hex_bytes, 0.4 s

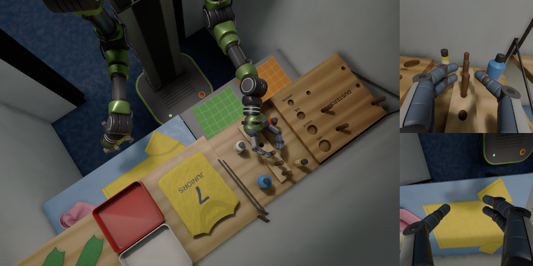R -351 1175 174, 0 100 0, 82 0 57, 60, tips 0 -39 145, 12 38 146, -12 38 146. L 257 955 120, 57 24 -78, -81 0 -59, 30, tips 0 24 146, 12 -23 147, -12 -23 147. Base. Camera 1376, 0 98 19, 100 0 0

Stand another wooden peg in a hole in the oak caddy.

80080080080080080086780080080080080080080080080072D7F884D7E37FC808C2C800800800800800800800800800800800800
